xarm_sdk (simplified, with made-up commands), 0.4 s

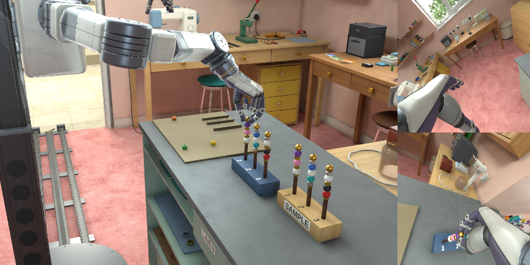R 523 -416 172, 0 0 -100, 87 -50 0, 8, tips 15 33 124, 24 57 125, 6 56 125, -10 40 60, -21 39 55. L 500 375 385, 0 0 -100, -96 -29 0, 96, tips 15 12 123, 21 -106 124, 4 -106 125, -13 -107 122, -28 -104 102. Base. Camera -22 -1452 591, 33 87 -37, 93 -36 0
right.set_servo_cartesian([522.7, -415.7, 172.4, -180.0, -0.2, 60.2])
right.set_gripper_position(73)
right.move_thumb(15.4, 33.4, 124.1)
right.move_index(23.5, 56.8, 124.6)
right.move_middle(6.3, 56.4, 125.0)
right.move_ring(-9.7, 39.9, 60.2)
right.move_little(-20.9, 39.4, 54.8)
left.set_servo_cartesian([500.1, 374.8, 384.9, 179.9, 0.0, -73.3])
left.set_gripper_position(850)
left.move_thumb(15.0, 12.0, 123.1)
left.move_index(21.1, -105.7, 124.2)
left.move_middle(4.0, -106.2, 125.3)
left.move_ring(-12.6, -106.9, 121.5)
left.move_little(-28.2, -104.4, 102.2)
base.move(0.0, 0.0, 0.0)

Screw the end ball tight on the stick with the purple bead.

right.set_servo_cartesian([521.0, -414.6, 172.4, -180.0, -0.2, 56.3])
right.set_gripper_position(0)
right.move_thumb(15.5, 43.9, 121.0)
right.move_index(22.5, 51.7, 122.9)
right.move_middle(6.0, 51.0, 122.2)
right.move_ring(-9.7, 40.4, 57.7)
right.move_little(-21.0, 39.9, 52.4)
base.move(0.0, 0.1, 0.0)
